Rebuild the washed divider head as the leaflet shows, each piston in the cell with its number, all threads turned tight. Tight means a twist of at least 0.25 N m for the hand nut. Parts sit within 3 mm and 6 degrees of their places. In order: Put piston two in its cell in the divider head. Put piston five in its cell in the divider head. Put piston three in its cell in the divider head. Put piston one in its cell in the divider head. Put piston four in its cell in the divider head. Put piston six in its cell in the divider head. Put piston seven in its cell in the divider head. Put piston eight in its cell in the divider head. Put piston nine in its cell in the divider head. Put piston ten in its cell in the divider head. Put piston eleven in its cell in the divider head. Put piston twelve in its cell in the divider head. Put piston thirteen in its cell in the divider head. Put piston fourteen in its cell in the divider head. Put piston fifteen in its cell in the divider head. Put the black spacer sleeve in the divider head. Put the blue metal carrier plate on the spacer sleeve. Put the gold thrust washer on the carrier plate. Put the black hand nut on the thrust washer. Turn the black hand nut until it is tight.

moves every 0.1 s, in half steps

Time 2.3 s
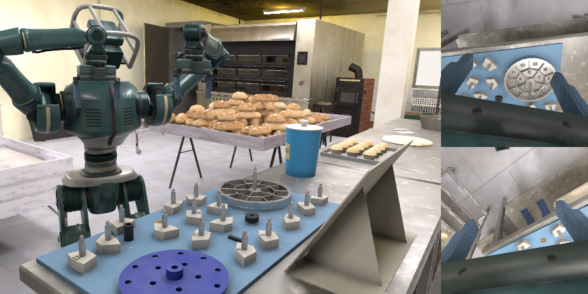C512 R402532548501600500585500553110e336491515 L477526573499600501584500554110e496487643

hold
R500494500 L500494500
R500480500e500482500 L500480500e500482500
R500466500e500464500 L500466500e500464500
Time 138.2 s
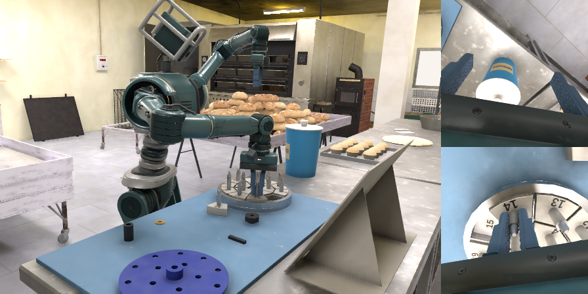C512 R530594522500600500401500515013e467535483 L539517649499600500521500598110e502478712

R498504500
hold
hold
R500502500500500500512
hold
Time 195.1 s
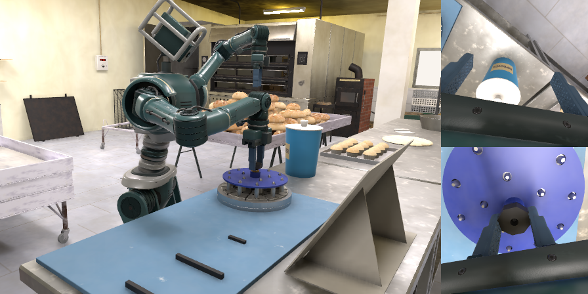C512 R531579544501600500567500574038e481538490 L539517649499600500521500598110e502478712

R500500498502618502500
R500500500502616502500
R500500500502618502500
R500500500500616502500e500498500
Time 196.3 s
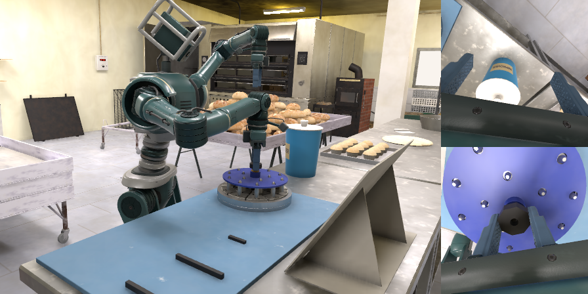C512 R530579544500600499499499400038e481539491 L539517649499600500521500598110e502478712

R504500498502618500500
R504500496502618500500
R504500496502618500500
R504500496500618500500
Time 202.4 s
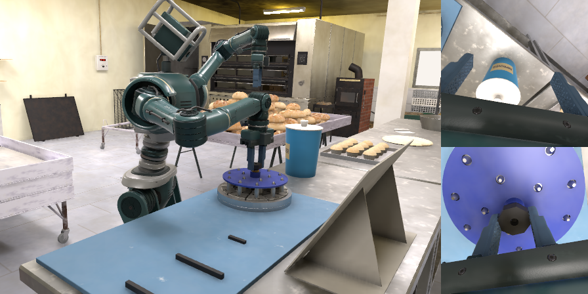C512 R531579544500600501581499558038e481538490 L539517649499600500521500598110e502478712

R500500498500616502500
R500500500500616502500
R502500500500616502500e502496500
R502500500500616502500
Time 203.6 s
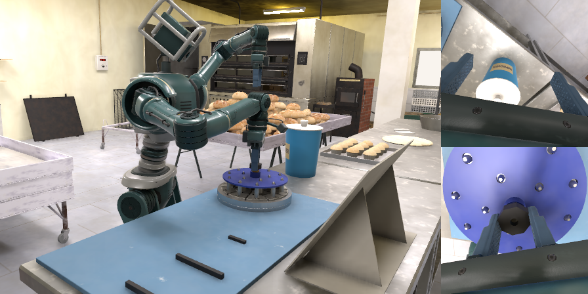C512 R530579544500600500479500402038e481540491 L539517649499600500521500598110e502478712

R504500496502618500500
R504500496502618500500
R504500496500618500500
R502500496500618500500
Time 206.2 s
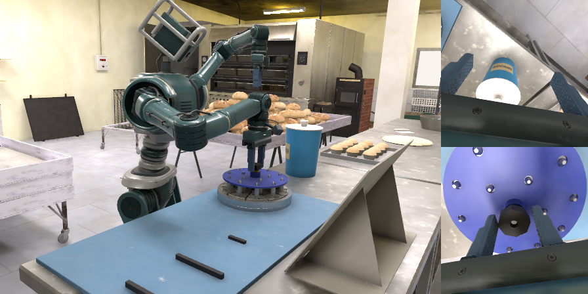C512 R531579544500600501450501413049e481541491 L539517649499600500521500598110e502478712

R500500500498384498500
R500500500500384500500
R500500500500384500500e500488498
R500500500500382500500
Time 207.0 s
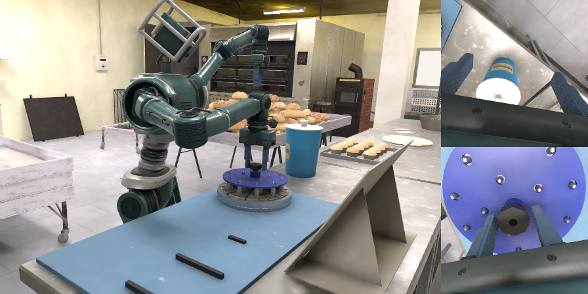C512 R531579544500600500587500450049e481539490 L539517649499600500521500598110e502479712

R500500500500384500500
R500500500500384498500
R500500500500384498500
R500500500498382498500
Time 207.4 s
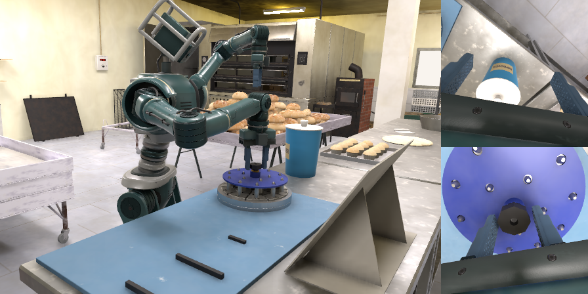C512 R531579544500600501595499530049e481539490 L539517649499600500521500598110e502479712

R500500500498382500500
R500500500500384500500
R500500500500384500500e498492498
R500500500500382498500
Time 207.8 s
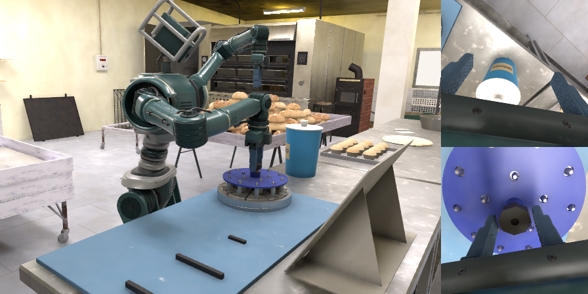C512 R531579544500600500541500591049e481539490 L539517649499600500521500598110e502478712

R500500500500386498500
R500502500500406500500
R500500500500430500460
R500500500500460500460
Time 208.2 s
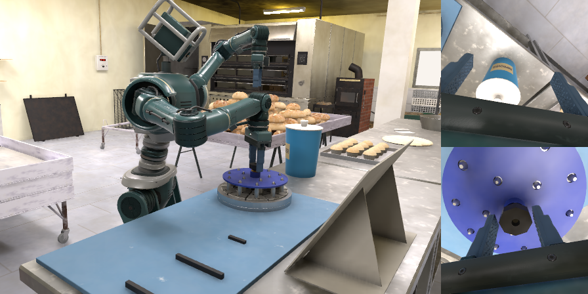C512 R531579544500600501465499594049e481538490 L539517649499600500521500598110e502478712

R500500500500486500460
R500500498498522500460
R500500496498554500500
R500500496500584500500
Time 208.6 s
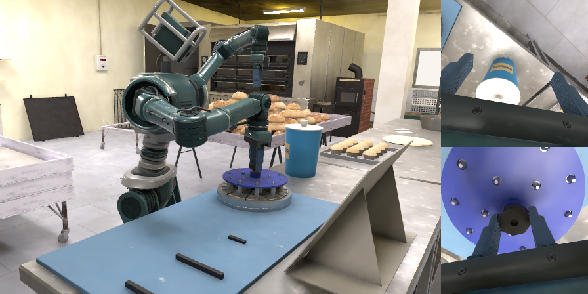C512 R531579544500600501474500597038e481538490 L539517649499600500521500598110e502478712

R500500496500606502500
R500500498500616502500
R500500498500618502500
R500500498500620502500e498496498
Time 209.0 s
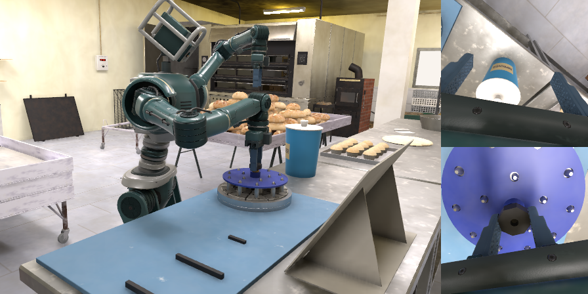C512 R531579544500600501549499587038e481539490 L539517649499600500521500598110e502478712

R500500498500620502500
R500500498500618502500
R500500498500618502500
R500500498500616502500
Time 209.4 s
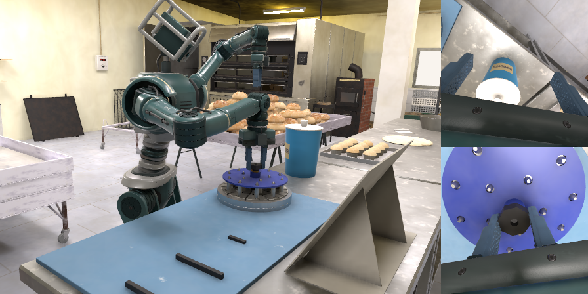C512 R531579544501600500598499520038e481539490 L539517649499600500521500598110e502478712

R500500498502616504500
R502500498502618504500
R502500498502618502500
R502500498502618502500
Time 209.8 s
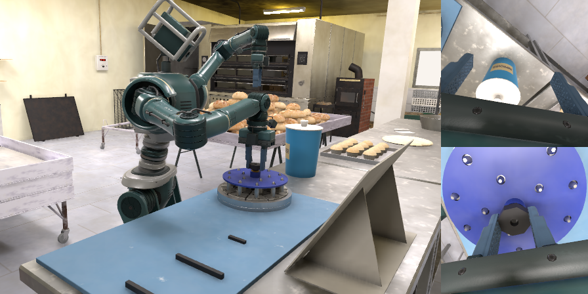C512 R531579544501600500580499441038e481540490 L539517649499600500521500598110e502478712

R502500498502616502500e502494500
R502500498502618502500
R502500498502618502500
R502500498502616500500
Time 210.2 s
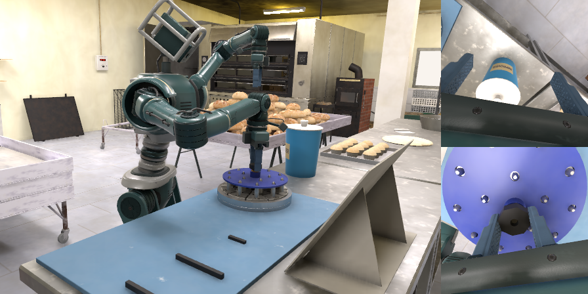C512 R531579544500600499510499401038e481540491 L539517649499600500521500598110e502479712

R502500498502616500500
R502500498502616500500
R502500496502618500500
R502500496502618500500
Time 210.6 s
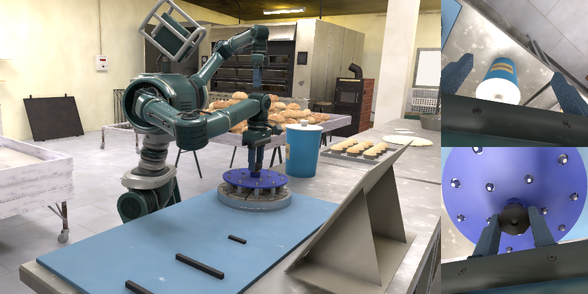C512 R531579544500600500433500426038e482541491 L539517649499600500521500598110e502479712

R502500496502618500500
R502500496500618500500
R502500496500614500500
R502500496500596500500
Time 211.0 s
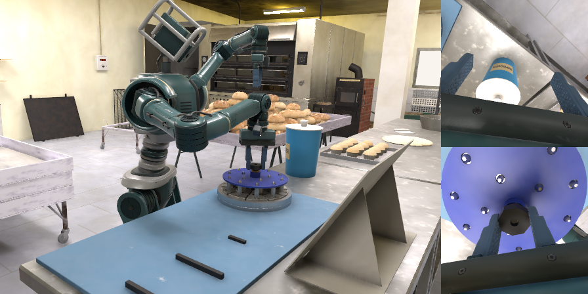C512 R531579544500600500401500490038e481542491 L539517649499600500521500598110e502479712

R502500496500574500500
R502500496500542500500
hold
hold
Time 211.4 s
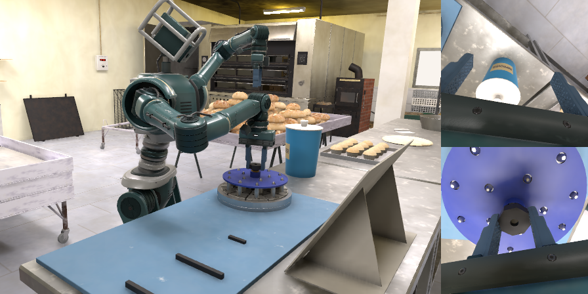C512 R531579544500600500406500534038e481542491 L539517649499600500521500598110e502479712

hold
R500500500
hold
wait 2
R500500498500496500511
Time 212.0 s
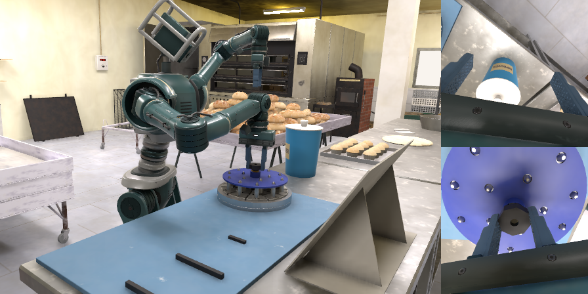C512 R531579544500600500406500534038e482542491 L539517649499600500521500598110e502479712

R500500496500490500500
R502500496500474500500
R502500498500450500500
R500500500500420500500
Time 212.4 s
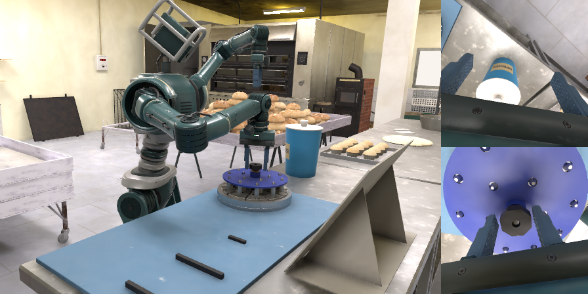C512 R531579544500600500402500521049e481542491 L539517649499600500521500598110e502479712

R498500502500398500500
R500500502500386498500
R500500500500384498500
R500500500500384498500
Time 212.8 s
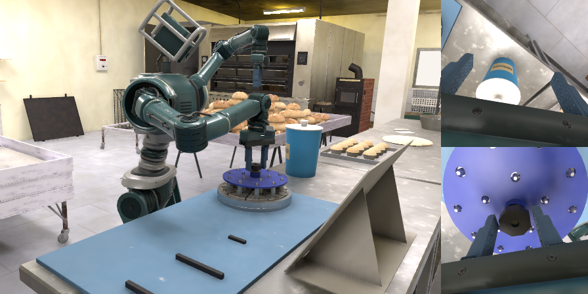C512 R531579544500600500419500441049e481542491 L539517649499600500521500598110e502479712

R500500500500384500500
R500500500500382500500
R500500500500382498500
R500500500500384498500
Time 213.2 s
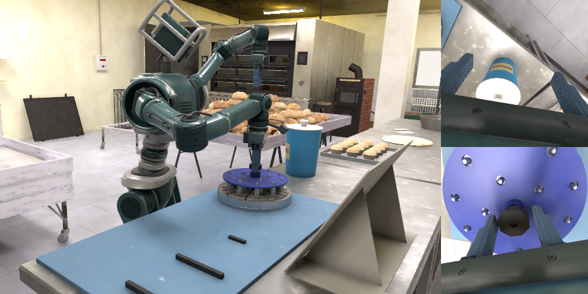C512 R531580544500600501489501401049e481541491 L539517649499600500521500598110e502479712

R500500500498382498500
R500500500498384500500e500490498
R500500500500384500500
R500498500500384500500
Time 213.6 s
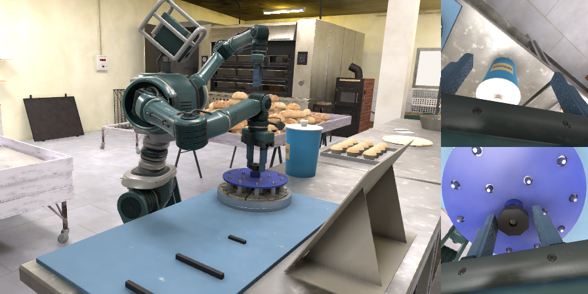C512 R531579544500600500567500426049e481540491 L539517649499600500521500598110e502478712

R500500500500384498500
R500500500500382498500
R500500500500384500500
R500500500500384500500
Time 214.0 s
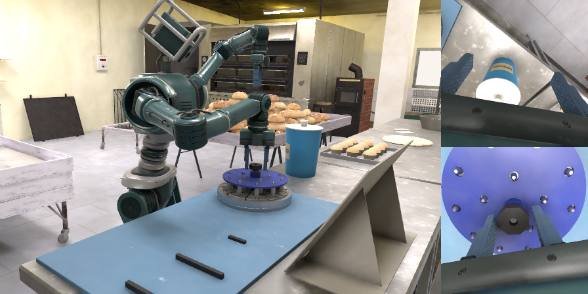C512 R531579544500600500600500499049e481540490 L539517649499600500521500598110e502478712

R500500500500382500500
R500500500500384498500
R500500500500384498500
R500500500500384500500
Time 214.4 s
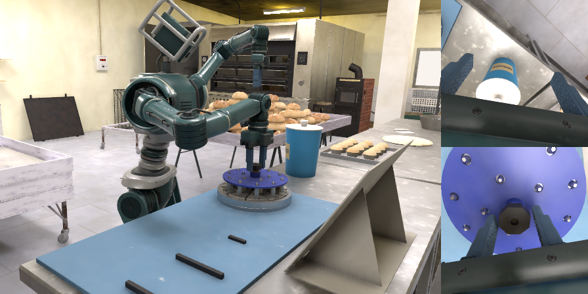C512 R531579544501600500567499574049e481540490 L539517649499600500521500598110e502478712

R500500500500384500500
R500500500500382498500
R500500500500386498500
R500500500498408500500e500494498
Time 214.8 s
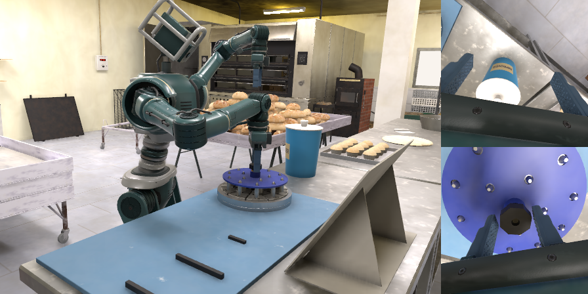C512 R531579544500600501500499600049e481540490 L539517649499600500521500598110e502478712

R500500500498432500460
R500500500500460500460
R500500500500486500460
R500500498500518500460
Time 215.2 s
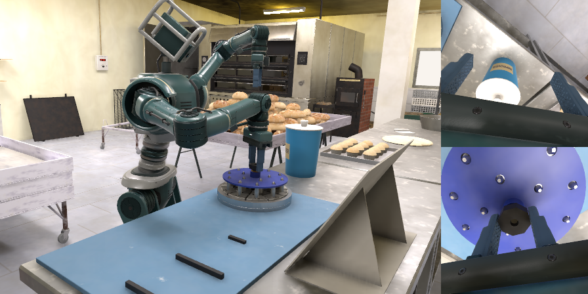C512 R531579544500600500459500591039e481539490 L539517649499600500521500598110e502478712

R500500496500546500500
R500500496500576500500
R500500498500600502500
R500500498500612502500
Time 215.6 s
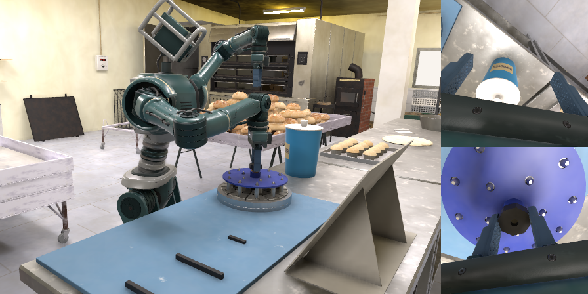C512 R531580544500600500505500600039e481539490 L539517649499600500521500598110e502478712

R500500498500614502500
R500500498500614500500
R500500498500614502500e498498498
R500500498500612502500
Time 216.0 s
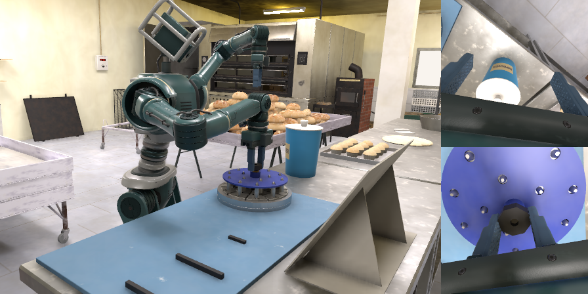C512 R531580544500600501576499565038e481540490 L539517649499600500521500598110e502478712

R500500498500612502500
R500500498500612502500
R502500498500612502500
R502500498500612502500
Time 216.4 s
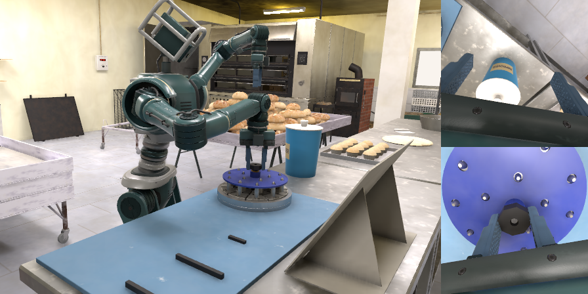C512 R531580544501600500599499490038e481540490 L539517649499600500521500598110e502479712

R502500498500612502500
R502500498502612502500e500498500
R502500498502612502500
R502500498502614502500
